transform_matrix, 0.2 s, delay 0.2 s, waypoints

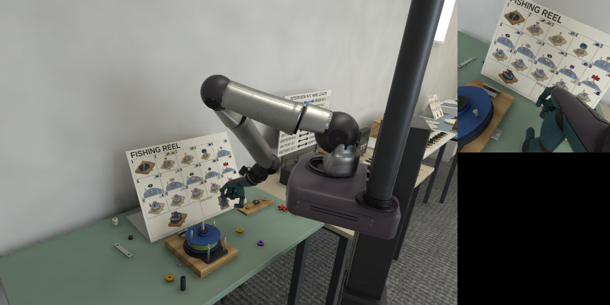R 405 -107 122, 11 27 -96, 93 -38 0, 29, tips 16 16 107, 16 77 108, 6 44 74, -10 40 66, -21 39 59. Base. Camera 17 857 732, 36 -86 -35, -91 -41 6
matrix: 0.359 0.927 0.107 0.405 0.886 -0.375 0.271 -0.107 0.292 -0.002 -0.957 0.122; gripper: 0.029; thumb: 0.016 0.016 0.107; index: 0.016 0.077 0.108; middle: 0.006 0.044 0.074; ring: -0.010 0.040 0.066; little: -0.021 0.039 0.059
base: 0.000 0.000 0.000

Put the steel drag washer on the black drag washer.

matrix: 0.360 0.927 0.108 0.384 0.886 -0.376 0.270 -0.214 0.291 -0.002 -0.957 0.102; thumb: 0.016 0.017 0.107; middle: 0.006 0.044 0.073; little: -0.022 0.040 0.058
